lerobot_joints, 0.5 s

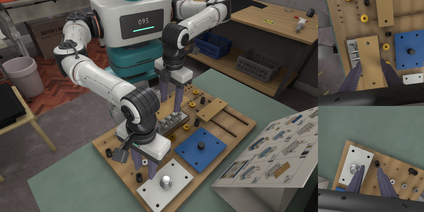R joints 95 20 -90 38 -89 95 -98, 638 -258 103, 0 0 -100, -91 -42 0, 38. L joints 106 -1 -95 70 -74 90 -7, 468 -62 133, 0 0 -100, 98 21 0, 57. Torso joints 331. Base. Camera 890 -369 619, -62 38 -69, 51 86 1
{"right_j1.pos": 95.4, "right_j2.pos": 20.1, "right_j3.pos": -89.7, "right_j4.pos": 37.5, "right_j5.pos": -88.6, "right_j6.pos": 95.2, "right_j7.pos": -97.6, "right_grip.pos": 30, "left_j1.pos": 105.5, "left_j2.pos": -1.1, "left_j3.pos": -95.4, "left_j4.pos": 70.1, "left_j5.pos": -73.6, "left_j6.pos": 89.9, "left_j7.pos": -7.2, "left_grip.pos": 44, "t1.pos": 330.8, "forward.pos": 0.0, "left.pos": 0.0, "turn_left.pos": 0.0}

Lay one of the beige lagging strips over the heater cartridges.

{"right_j1.pos": 95.4, "right_j2.pos": 20.1, "right_j3.pos": -89.7, "right_j4.pos": 37.5, "right_j5.pos": -88.6, "right_j6.pos": 95.2, "right_j7.pos": -97.6, "right_grip.pos": 30, "left_j1.pos": 104.2, "left_j2.pos": -0.9, "left_j3.pos": -96.3, "left_j4.pos": 71.0, "left_j5.pos": -74.5, "left_j6.pos": 88.6, "left_j7.pos": -6.9, "left_grip.pos": 37, "t1.pos": 330.9, "forward.pos": 0.0, "left.pos": 0.0, "turn_left.pos": 0.0}
